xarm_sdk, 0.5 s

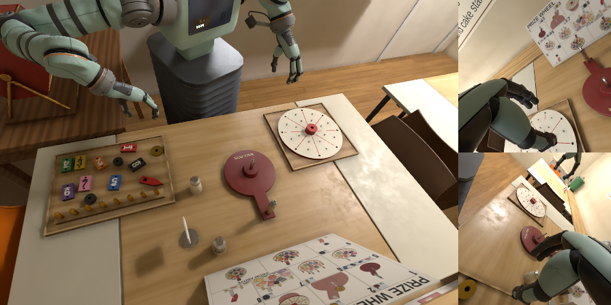R 296 -383 243, 0 1 -100, 58 81 0, 53, tips 13 9 105, 18 73 105, 3 75 105. L 449 6 309, 0 0 -100, -100 -2 0, 51, tips 13 -10 105, 18 -72 106, 3 -75 105. Base. Camera 765 -479 706, -40 39 -83, 62 78 7
right.set_servo_cartesian([295.6, -383.0, 243.3, 179.7, -0.4, 144.5])
right.set_gripper_position(558)
right.move_thumb(12.8, 8.8, 104.8)
right.move_index(17.8, 73.2, 105.2)
right.move_middle(3.4, 75.4, 105.3)
left.set_servo_cartesian([449.4, 5.9, 309.1, 179.8, 0.0, -89.0])
left.set_gripper_position(541)
left.move_thumb(12.9, -9.7, 104.8)
left.move_index(17.7, -72.0, 105.6)
left.move_middle(3.5, -75.1, 105.3)
base.move(0.0, 0.0, 0.0)

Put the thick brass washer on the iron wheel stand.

right.set_servo_cartesian([281.2, -378.9, 143.6, 180.1, -0.1, 192.4])
right.set_gripper_position(591)
right.move_thumb(12.7, 4.7, 104.8)
right.move_index(17.7, 73.8, 105.5)
right.move_middle(3.4, 74.1, 105.3)
left.set_servo_cartesian([495.9, 80.5, 206.7, 180.1, 0.2, -88.1])
left.set_gripper_position(604)
left.move_thumb(12.8, -4.3, 104.8)
left.move_index(17.7, -74.2, 105.7)
left.move_middle(3.5, -75.0, 105.3)
base.move(-0.1, -0.1, 0.0)
